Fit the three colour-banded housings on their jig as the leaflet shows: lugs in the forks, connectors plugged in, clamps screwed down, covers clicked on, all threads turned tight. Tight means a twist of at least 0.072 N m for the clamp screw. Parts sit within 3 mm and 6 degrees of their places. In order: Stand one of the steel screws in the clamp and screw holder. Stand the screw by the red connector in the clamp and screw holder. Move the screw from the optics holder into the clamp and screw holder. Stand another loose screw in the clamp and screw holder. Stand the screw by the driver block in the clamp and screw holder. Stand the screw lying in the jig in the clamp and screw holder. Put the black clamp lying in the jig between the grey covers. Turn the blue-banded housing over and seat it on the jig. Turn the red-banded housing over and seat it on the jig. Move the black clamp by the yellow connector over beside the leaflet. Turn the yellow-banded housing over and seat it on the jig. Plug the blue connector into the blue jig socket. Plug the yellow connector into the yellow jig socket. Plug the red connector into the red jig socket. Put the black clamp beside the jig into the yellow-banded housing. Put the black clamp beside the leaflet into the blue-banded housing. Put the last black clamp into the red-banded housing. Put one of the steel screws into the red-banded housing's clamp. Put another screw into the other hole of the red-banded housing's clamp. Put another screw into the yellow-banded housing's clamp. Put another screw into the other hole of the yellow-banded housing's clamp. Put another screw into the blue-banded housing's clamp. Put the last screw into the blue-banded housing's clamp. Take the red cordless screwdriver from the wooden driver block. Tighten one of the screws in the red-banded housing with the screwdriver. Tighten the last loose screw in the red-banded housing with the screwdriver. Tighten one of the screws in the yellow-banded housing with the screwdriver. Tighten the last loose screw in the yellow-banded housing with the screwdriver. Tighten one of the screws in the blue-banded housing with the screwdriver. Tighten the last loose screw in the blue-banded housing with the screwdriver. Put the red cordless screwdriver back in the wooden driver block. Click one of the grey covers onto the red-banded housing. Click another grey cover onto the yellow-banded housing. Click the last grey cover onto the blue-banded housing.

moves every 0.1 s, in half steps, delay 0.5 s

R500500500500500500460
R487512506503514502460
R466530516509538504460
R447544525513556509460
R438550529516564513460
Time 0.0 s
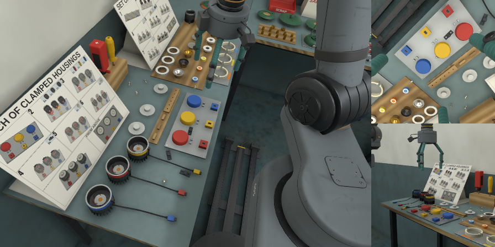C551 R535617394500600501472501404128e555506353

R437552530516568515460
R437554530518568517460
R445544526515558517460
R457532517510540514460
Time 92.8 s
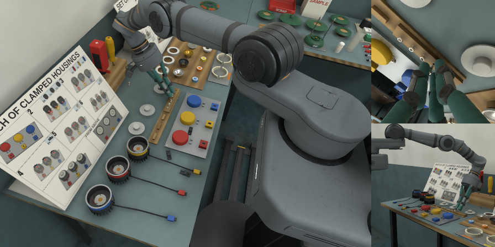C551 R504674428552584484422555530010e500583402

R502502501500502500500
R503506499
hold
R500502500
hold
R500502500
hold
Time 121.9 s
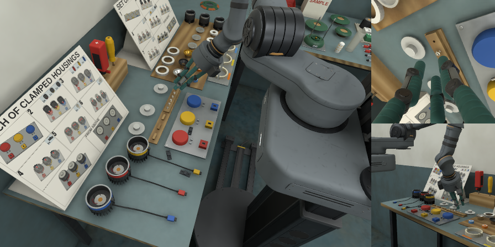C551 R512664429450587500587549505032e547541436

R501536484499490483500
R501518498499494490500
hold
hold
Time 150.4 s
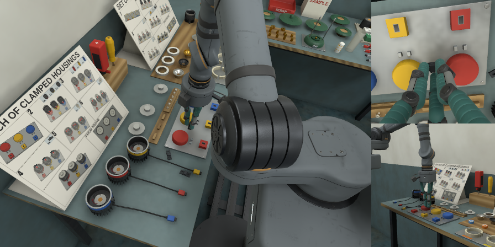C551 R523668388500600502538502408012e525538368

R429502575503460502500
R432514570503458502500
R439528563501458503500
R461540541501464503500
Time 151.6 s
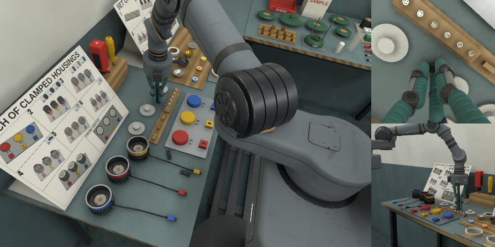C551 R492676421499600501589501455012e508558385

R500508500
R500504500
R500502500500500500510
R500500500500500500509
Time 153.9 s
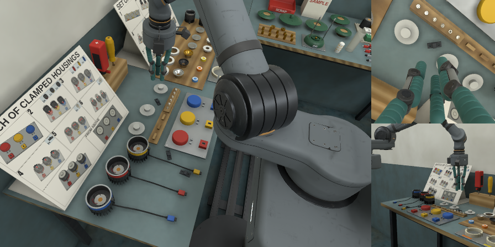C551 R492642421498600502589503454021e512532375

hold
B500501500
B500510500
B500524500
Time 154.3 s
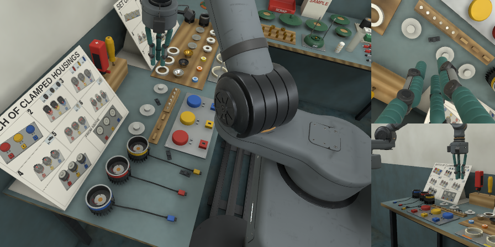C551 R492631421498600502589503454021e514528373

B500538500
B500542500
B500536500
B500522500
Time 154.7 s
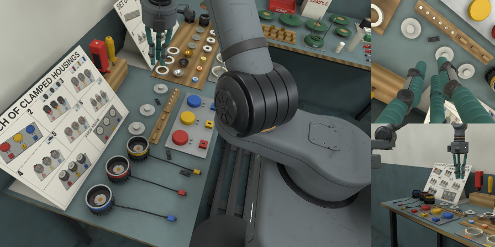C551 R492631421498600501589502454021e514528373

hold
hold
hold
hold
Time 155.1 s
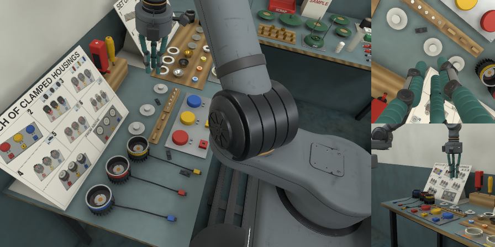C551 R487630405498600502589502454021e509528356

hold
hold
hold
hold
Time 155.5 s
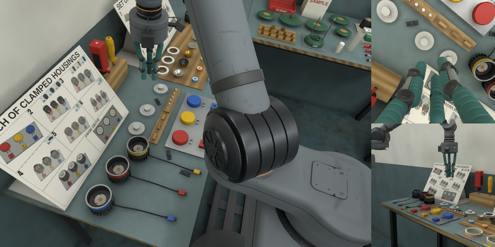C551 R487631403498600501589502454021e508528355

hold
hold
R500504500
R500514500e500514500
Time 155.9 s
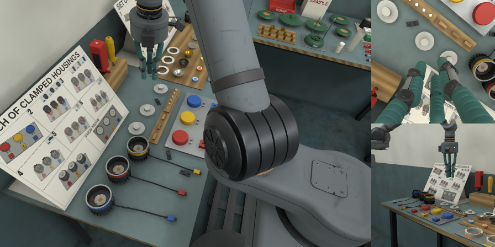C551 R487631403498600501589502454021e508528355

R500528500e500528500
R500540500e500538500
R500548500e499544502
R500550500e499546502
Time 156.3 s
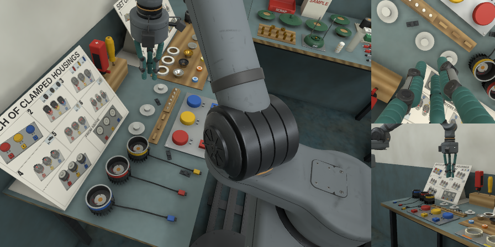C551 R487631403498600501589502454021e508528355

R500544500e500542500
R500538500e500540500
R500538500e500540500
R500538500e500540500
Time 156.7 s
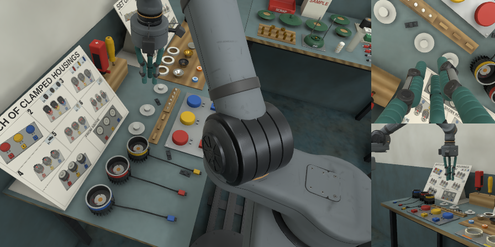C551 R487636403498600501589502454021e508533355

R500542500e500540500
R500542500e500540500
R500538500e500540500
R500538500e500540500
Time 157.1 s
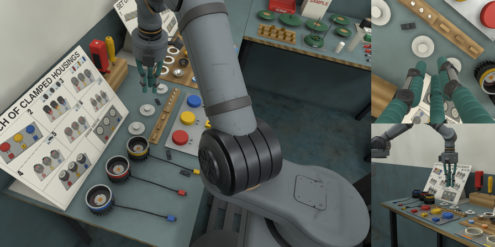C551 R487646403498600501589502454021e508543355

R500536500e501538498
R500526500e502532497
hold
hold
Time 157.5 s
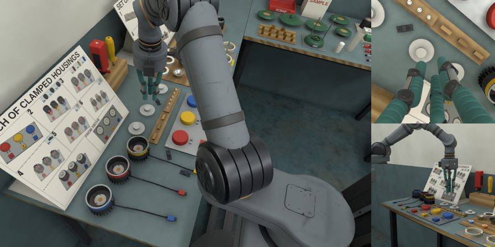C551 R487655403498600501589502454021e508551355

hold
hold
hold
R499472497509520497540
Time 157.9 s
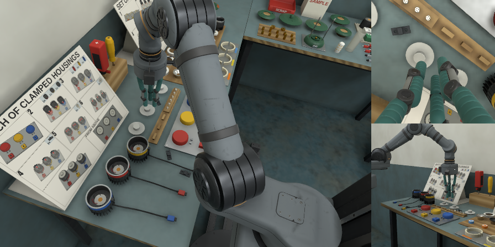C551 R487663403498600501589502454021e508560354

R497444491519540493540
R490440467527550492540
R485454447530556494540
R476472427534560496540
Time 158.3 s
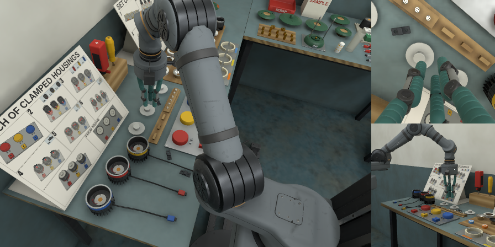C551 R487663403498600501589502454021e508560355

R473488410535560497540
R469496401538558501540
R469498398539558506536
R469498398539556509500
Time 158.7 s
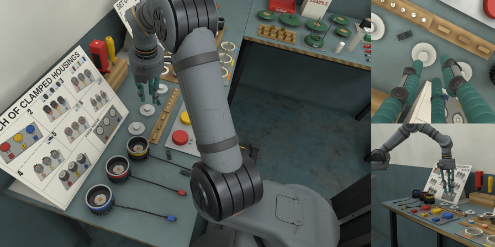C551 R486653398504599516572508431040e505551337

R471498399541554510500
R469498401544552512500e468532393
R468496400547550516500e466542396
R469496398546548521500e463544404
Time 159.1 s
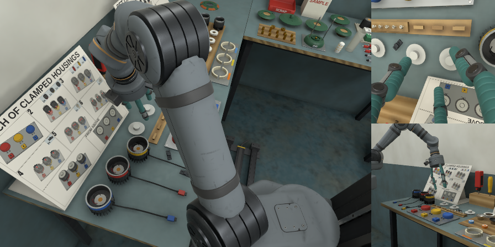C551 R480650382514593534540527412071e500549317

R468496400547544524500e460548409
R468498400548540525500e460556409
R469498398550538526500
R469498398551536529500
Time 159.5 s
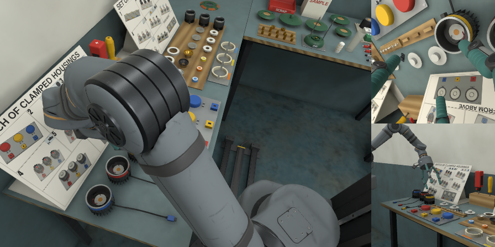C551 R473650358525579556496558419098e492555288

R469502405550532530500
R473514418550528533500
R479530431552526534500
R485548450553522535500
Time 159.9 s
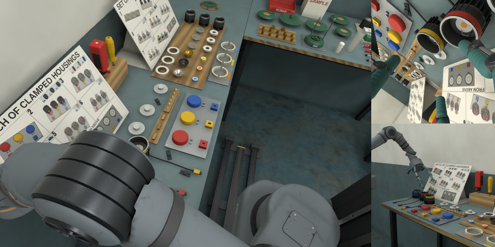C551 R466649336533562571460578451098e483567269

R489562466553518535500
R495564482545514530500
R499558494532508524500
R501534503517502514500
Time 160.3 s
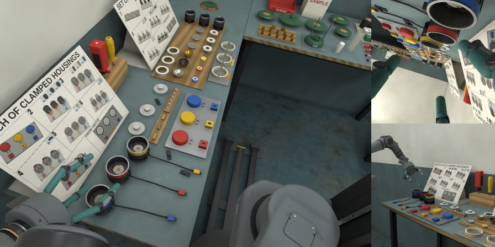C551 R459650316539541582434575493098e474585253

R501512503505500503500
hold
hold
hold
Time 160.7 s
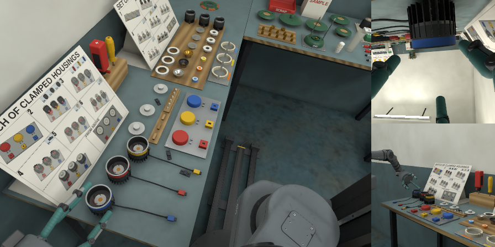C551 R457663309543520588420553527098e468610249

hold
R501510510
R501518520499498502500
R503518524
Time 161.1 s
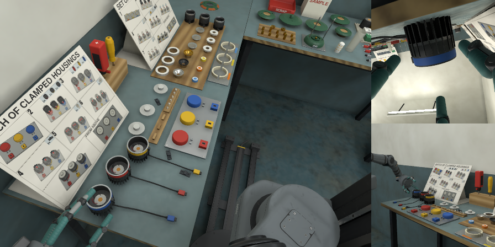C551 R457665309543517589418549530098e468613249

R506514520
R507510522498500499500e507504512
R508506520
R506502513
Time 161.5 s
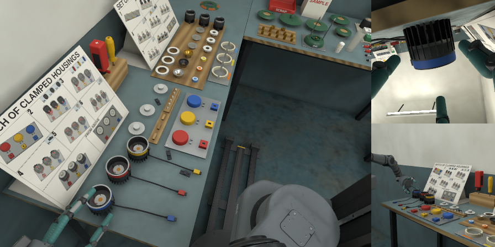C551 R457668312542517589418549530098e468614251

hold
hold
hold
R500500500500498500472
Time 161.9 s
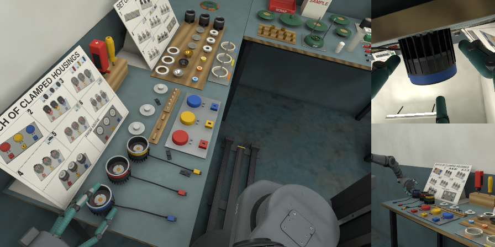C551 R459670316542518589418549529098e469615252

hold
R500500500500500500500
hold
hold
hold
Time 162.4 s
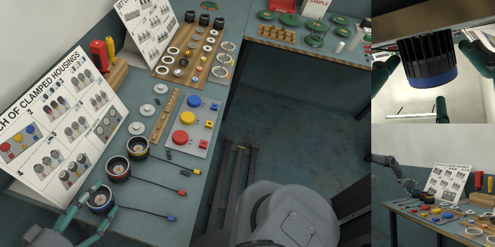C551 R459670317542518589418549529098e469614253

hold
hold
hold
hold
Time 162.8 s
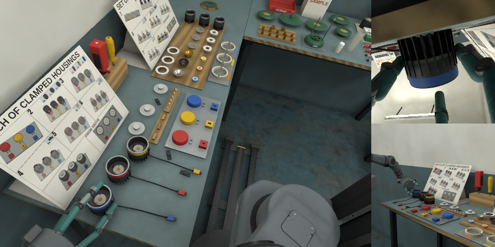C551 R459670317542518589418549529081e469614253

hold
hold
hold
hold
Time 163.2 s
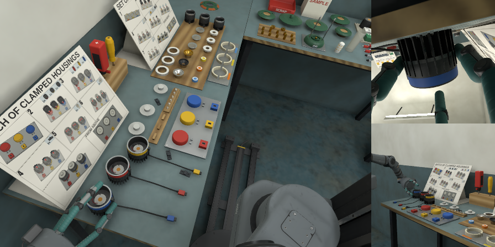C551 R459670317542518589418549529080e469614253

R506482502483500508500
R517464504466500516500
R531462501456500524500
R536474500453502524500
R533486500451502523500
R532494502450502522500
R533500500451500523500
R532504499452500526500
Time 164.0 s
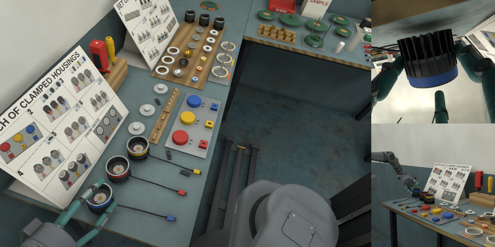C551 R460666317540531586415548522080e473602254

R526508498454500527500e576440548
R523512498454500527500
R519516500452498529500
R514520500452496529500
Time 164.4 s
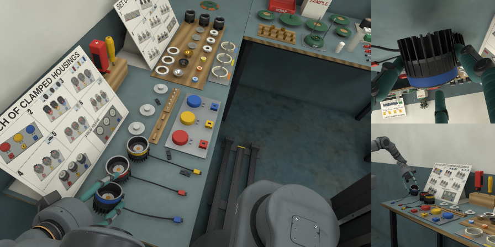C551 R468663318531566568407537507080e489576260

R506522502454496530500
R502526501454496530500
R501530503457496529500
R498532503462496525500
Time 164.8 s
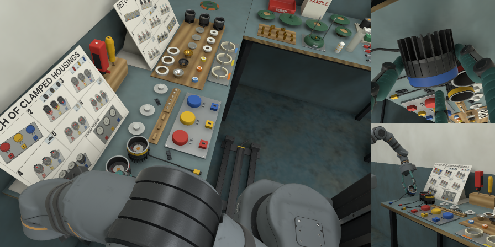C551 R475665317512592537401515495080e509559273

R496524502477496516500
R496516499490498508500
hold
R499504497497500501513
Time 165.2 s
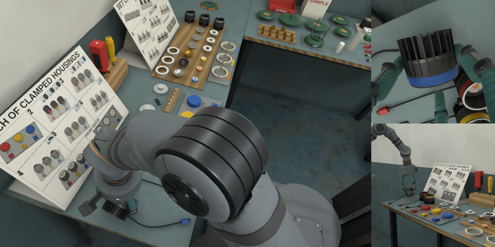C551 R476671317490599505401491491080e516557288

hold
R500500500500500500500
hold
R501500498502500497500
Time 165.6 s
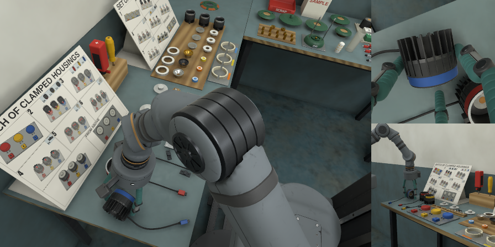C551 R476675318480598490402480491080e517561294

R503498499515502488500
R503496499529504478500
R501492496536504471500
R499490497538502468500
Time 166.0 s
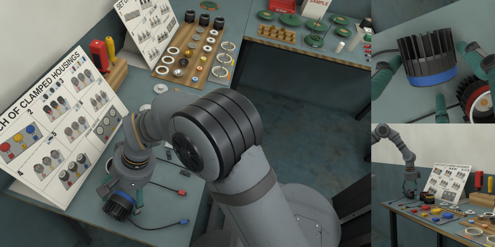C551 R476675318480597490403479492093e517561294

R499490502539500463500
R497490501538500460500
R494490501538500460500
R494492501536496459500
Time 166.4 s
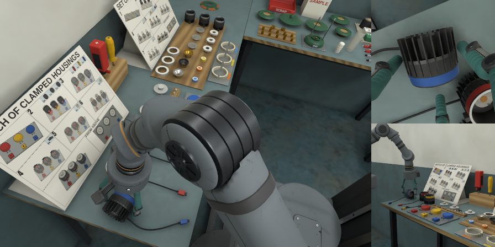C551 R476675317491600503401491492093e511558286

R496492499536494459500
R494492498538492460500
R495492497541492463500
R493492496542490465500
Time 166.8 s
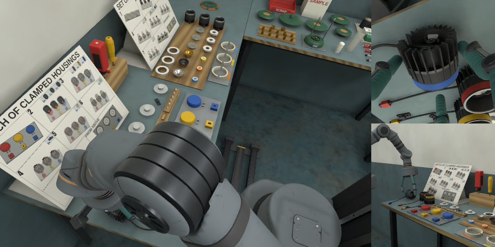C551 R476673317514596526402516493093e503561278

R493492496543488471500
R494494494544486474500
R496494492545486475500
R496496492546486478500
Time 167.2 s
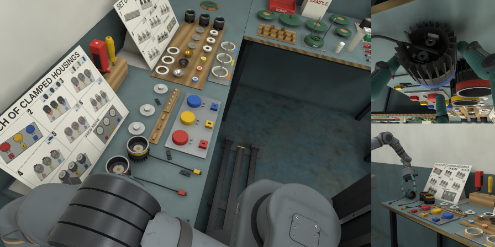C551 R475671317540575553413549499093e484576266

R496498495541488481500
R496498495534490484500
R499498497521494490500
R501500498509498497477
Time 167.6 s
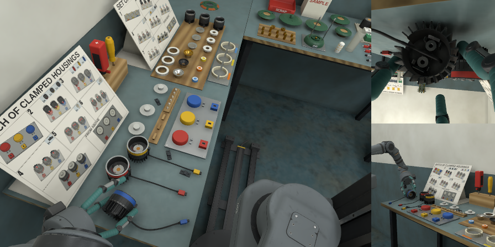C551 R473669315548544575425565510093e474594256

R502496501
R500494500
hold
hold
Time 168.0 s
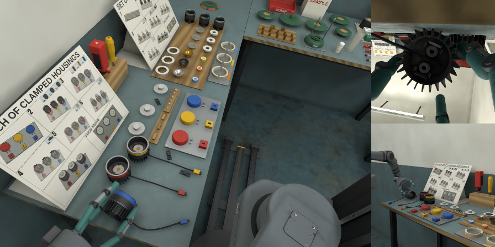C551 R472669314546518587432570522093e471607251

hold
hold
hold
hold
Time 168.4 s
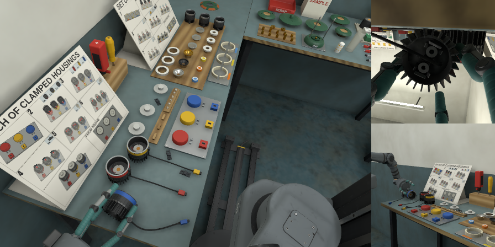C551 R473668314546513588433570524083e470609251

hold
hold
hold
R499472504480494501500
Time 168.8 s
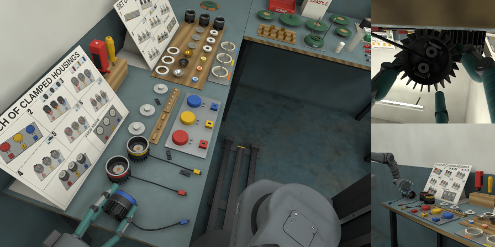C551 R473668314546513588433570524082e470609251

R499446509461488505500e546360504
R504444508450488510500
R504454508448486509500
R505468511447486508500
R511478512446486505500
R522482514447486508500
R529484517447486508500
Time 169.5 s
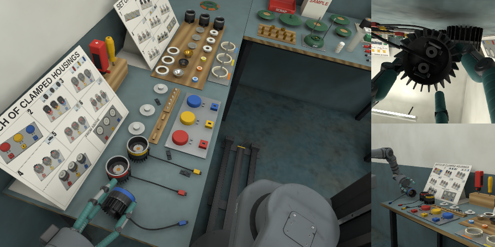C551 R472661315539531586430571506082e479586252

R537488520445486507500
R539490521445484507500
R539492521445484507500
R538492518445486507500
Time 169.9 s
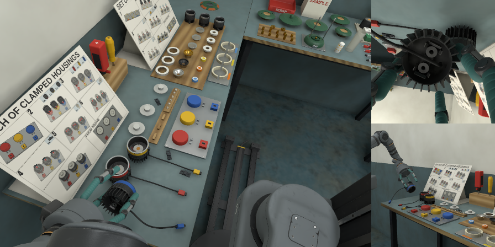C551 R474655318527565571427562471082e495560261

R532494516445486507500
R526494515445486507500e513490578
R518494512447486508500e503504583
R512496518453486510500
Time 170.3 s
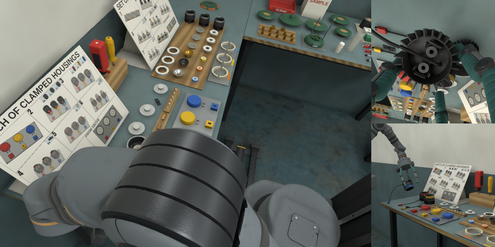C551 R482652322515589542430540441082e510544273

R518498553471492505500
R527500587489498502500
R534502601
R537500604
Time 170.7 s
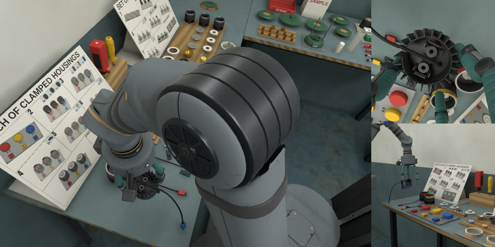C551 R490651325507600505436509424082e515540289

R534500604
R533500606
R533500606
R534500604
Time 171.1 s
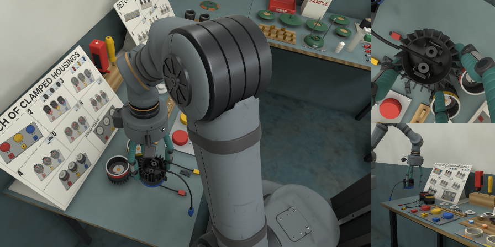C551 R494651339504599488440493420082e514543307

R534500604
R534502604
R534502604
R534500604e518538581
